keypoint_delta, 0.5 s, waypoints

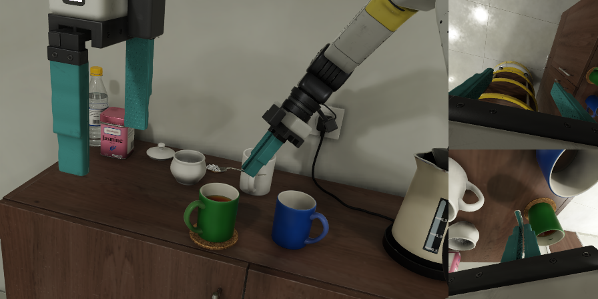R 101 419 876, -52 84 -17, 31 0 -95, 7. L -92 178 415, 0 100 0, 27 0 96, 110. Camera 1363, 4 40 92, 99 -11 0

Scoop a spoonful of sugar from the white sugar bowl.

R502493465525513487525513501 L500500500500500500500500500
